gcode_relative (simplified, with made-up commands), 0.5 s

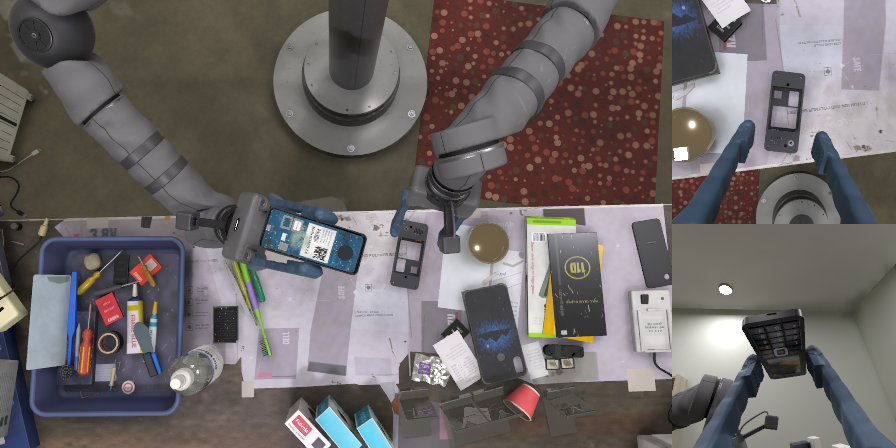R 558 -347 308, 45 54 71, 77 -64 0, 50. L 595 -172 77, 27 -20 -94, -61 -79 0, 68. Camera 610 -348 901, -10 6 -99, 41 91 1

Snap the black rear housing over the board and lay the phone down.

T1 G91 G1 X0.0 Y0.0 Z0.0 A0.0 B0.0 C0.0 S28.0
T2 G91 G1 X0.2 Y-0.5 Z-3.7 A-0.3 B-0.3 C0.5 S67.6
